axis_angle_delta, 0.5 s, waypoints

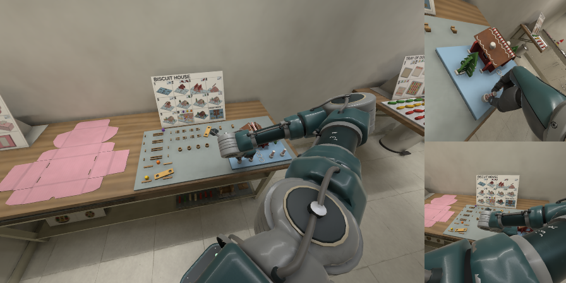R 301 -421 75, 0 -6 -100, -5 -100 6, 0, tips 15 36 124, 16 59 125, 7 44 66, -10 42 58, -21 41 53. Base. Head -43 49. Camera 109 -59 629, 48 -45 -75, -68 -73 0

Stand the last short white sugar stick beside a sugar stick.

position: 0.0 0.0 -0.4; gripper: 0.0; thumb: 0.1 0.5 -0.1; index: 0.1 -0.5 -0.1; middle: 0.0 0.0 0.1; ring: 0.0 0.0 0.0; little: 0.0 0.0 0.1
head: 0.1 0.0
